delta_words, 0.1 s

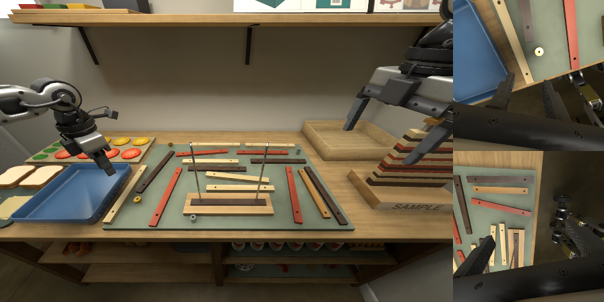R 300 166 253, 0 100 0, 27 0 -96, 110. L -353 309 321, 0 100 0, 82 -1 -57, 43. Base. Head 0 38. Camera 501, 0 61 79, 100 0 0

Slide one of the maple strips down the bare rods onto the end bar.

R right 0 L left 5 down 15 away 7 ccw 9
